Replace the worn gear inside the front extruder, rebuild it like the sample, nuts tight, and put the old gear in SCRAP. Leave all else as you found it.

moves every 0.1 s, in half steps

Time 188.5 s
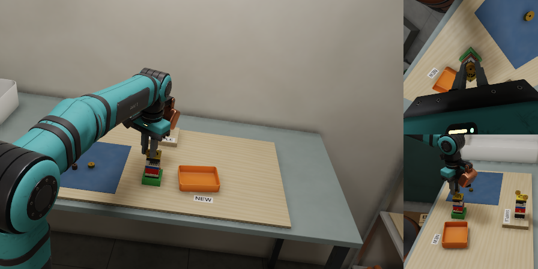C532 R485678495500600500422500562020

R499498498500650500500
R498498499500650500500
R499498497500650500500
R499498498500650500500
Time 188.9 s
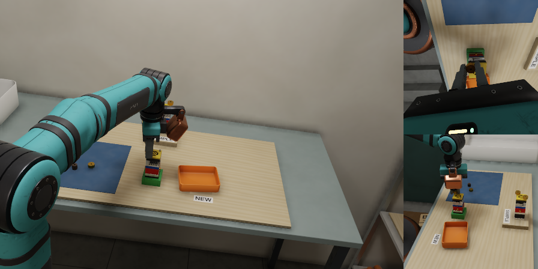C532 R485678495500600500494500600020

R498498498500650500500
R498498498500650500500
R499498498500648500500
R499496498500648500500
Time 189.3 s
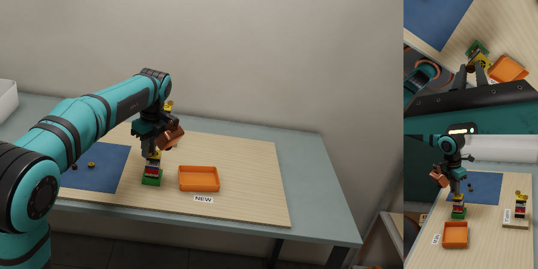C532 R485678495500600500570500571020

R499496499500650500500
R498496499500626500500
R499496497500580500500
hold
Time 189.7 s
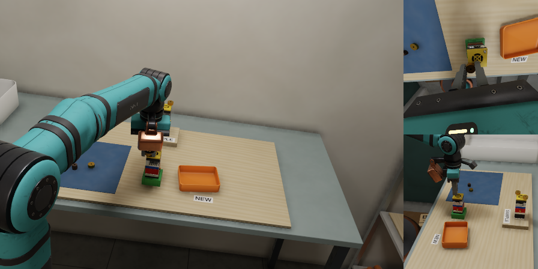C532 R485678495500600500600500507020

R500496498
R500496498500502500500
hold
R500496498500500500510
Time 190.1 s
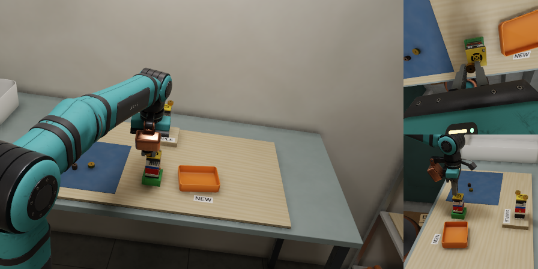C532 R485678495500600500600500503020

hold
hold
hold
R498500500500494500500
R498498500500454500500
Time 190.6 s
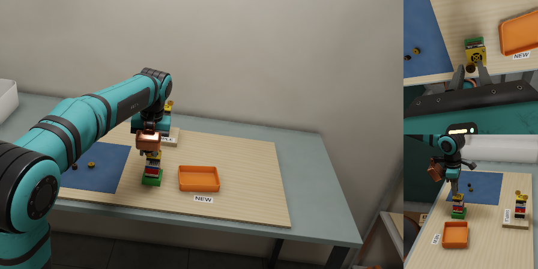C532 R485678495500600500600500503030

R498498498500408500500
R500498498500372500500
R500498498502356500500
R501498498502352501500
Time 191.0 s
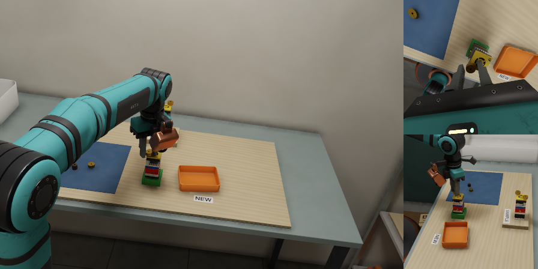C532 R485678495500600500575501566030

R498498499500350500500
R499498499501350499500
R499498498502352499500
R499498498502352499500
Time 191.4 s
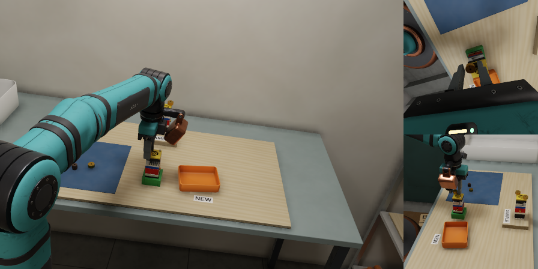C532 R485678495500600500502500600030

R500498496500352500500
R498498498500350500500
R499498498500350500500
R499498497500350500500
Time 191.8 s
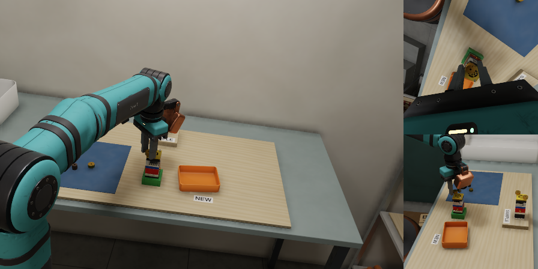C532 R485678495500600500427500568030

R500498497500350500500
R500498497500350500500
R500496500501350502500
R500496500500352502500
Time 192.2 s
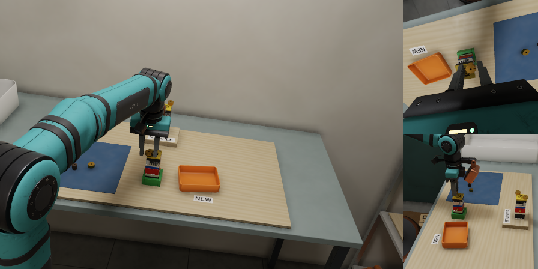C532 R485678495500600500400500491030

R500498498500352500500
R500498498500352500500
R499498497500350500500
R498498499500350500500
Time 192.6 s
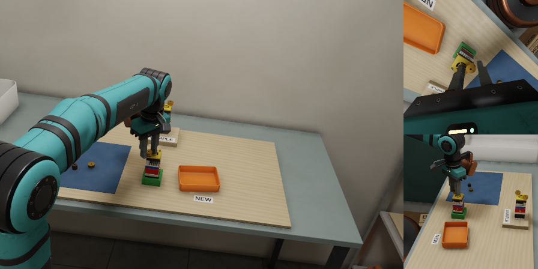C532 R485678495500600500440500420030

R499498499500350500500
R499498498500350500500
R499498498500350500500
R500498498500352500500
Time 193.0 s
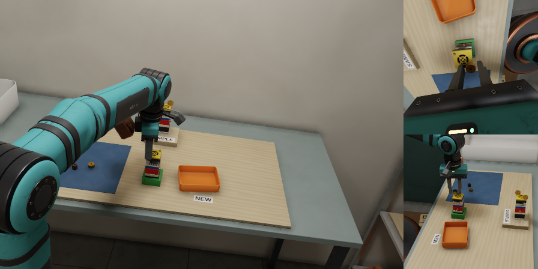C532 R485678495500600500519500402030

R500498498500356500500
R501498498500382500500
R499498497500412500500
R498498499500450500500
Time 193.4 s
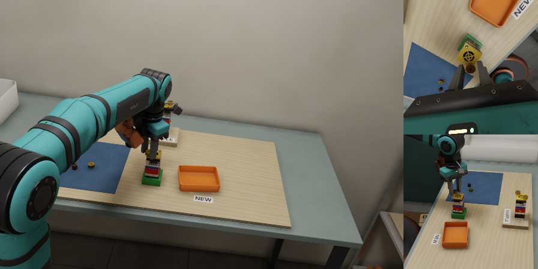C532 R485678495500600500574500433030

R499498499
hold
R500498497499498498470
hold
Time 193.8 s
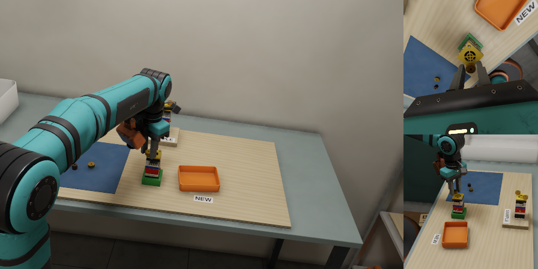C532 R485678495500600500578500438020

R499498498500500500500
hold
R499498498500504500500
R499498498500518500500
R499498498500538500500
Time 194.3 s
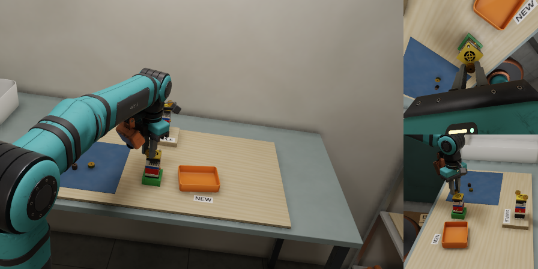C532 R485678495500600500575500434020

R499498498500574500500
R499498499500610500500
R499498499500634500500
R499498497500646500500
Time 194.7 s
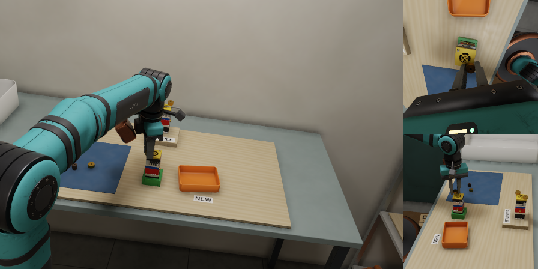C532 R485678495500600500526500403020

R499498497500648500500
R500498498500650500500
R500498498500650500500
R499498498500650500500
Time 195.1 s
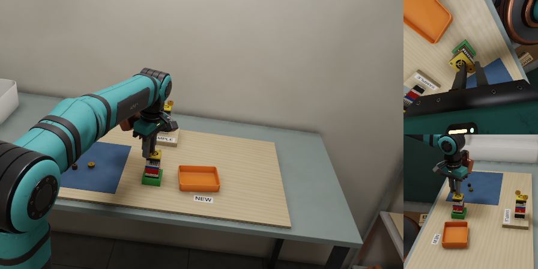C532 R485678495500600500446500416020

R499498498500648500500
R499498498500648500500
R498498499500648500500
R499498497500650500500
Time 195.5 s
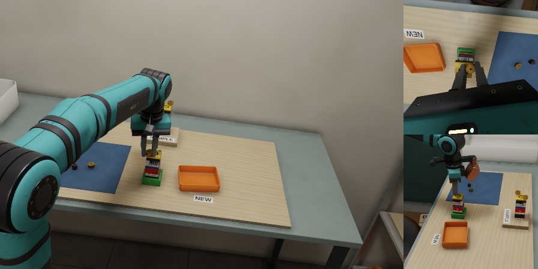C532 R485678495500600500401500483020

R499498498500650500500
R500498498500650500500
R500498498500650500500
R499498498500650500500
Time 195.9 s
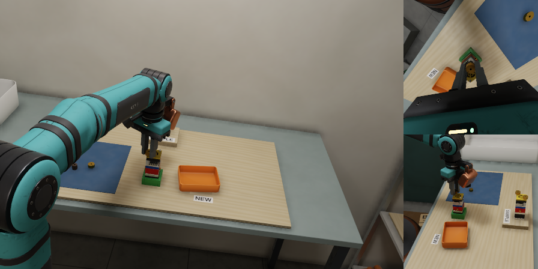C532 R485678495500600500422500562020

R499498498500650500500
R499498499500650500500
R498498499500648500500
R499498497500648500500
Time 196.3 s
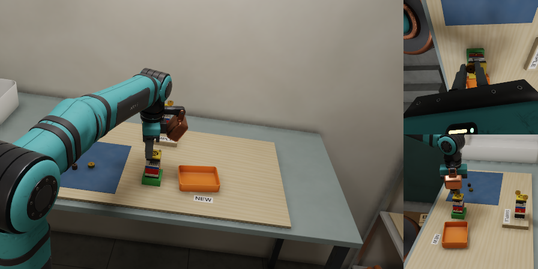C532 R485678495500600500484500599020

R498498498500650500500
R500498498500650500500
R500496498500650500500
R499496498500650500500
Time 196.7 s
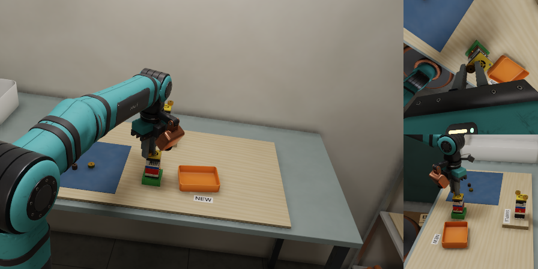C532 R485678495500600500570500571020

R499496498500650500500
R498496499500642500500
R499496497500602500500
R499496498500558500500
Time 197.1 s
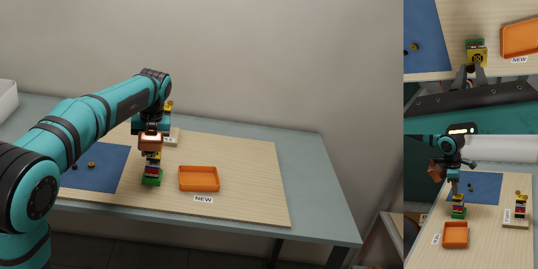C532 R485678495500600500600500507020

hold
hold
hold
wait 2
R500496498500500500510
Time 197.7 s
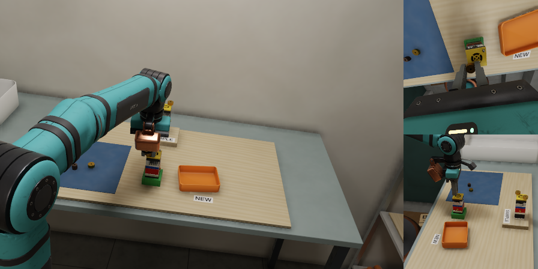C532 R485679495500600500600500502020

hold
hold
hold
R500500500500492500500
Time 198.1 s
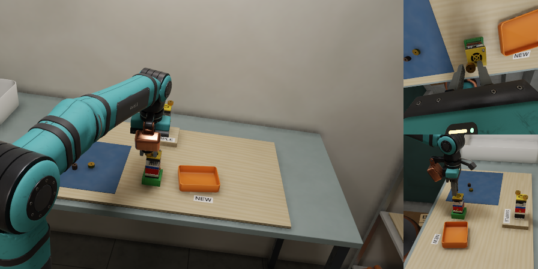C532 R485678495500600500600500502030

R498498498500452500500
R498498498500408500500
R498498498500372500500
R500498498500356500500
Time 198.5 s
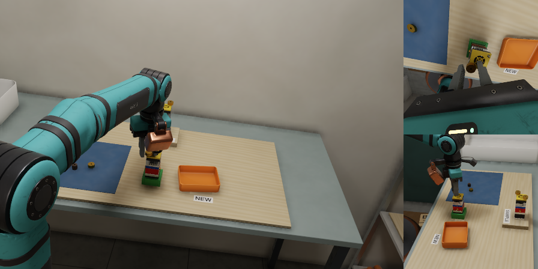C532 R485678495500600500587500549030

R501498498500352500500
R500498497500350500500
R499498499500350500500
R499498498500350500500
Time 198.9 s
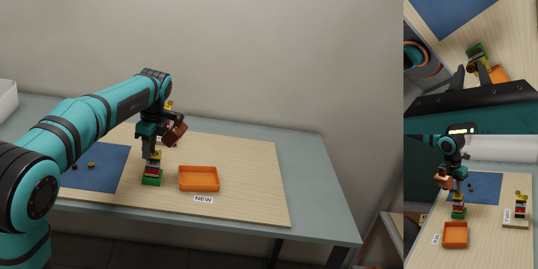C532 R485678495500600500522500598030

R499498498500350500500
R500498498502352500500
R500498498502352500500
R498498499502352501500
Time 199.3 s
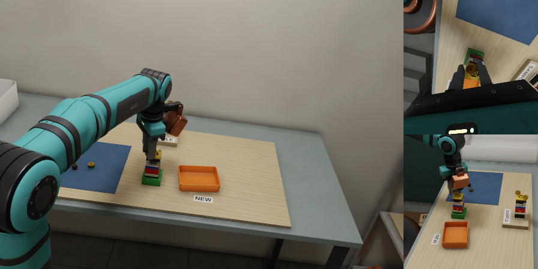C532 R485678495500600500443500582030

R498498499500350500500
R498498499500350500500
R500498497500350500500
R501496497500350500500
